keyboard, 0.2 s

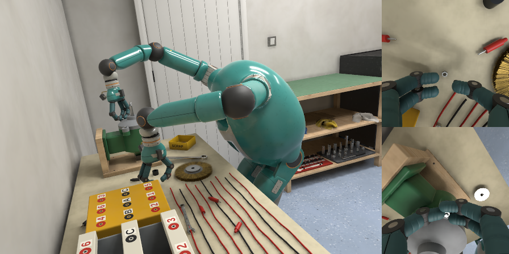R -343 298 1189, 10 99 -8, 37 4 93, 0, tips 0 -9 130, 12 0 127, -12 12 131. L -163 451 855, 0 100 0, 77 0 64, 18, tips 0 18 129, 12 -17 131, -12 -17 131. Base. Camera 1282, -3 29 96, 99 12 0

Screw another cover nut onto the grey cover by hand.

R> z3 thumb 0 -5 1 index 0 3 0 middle 0 5 1
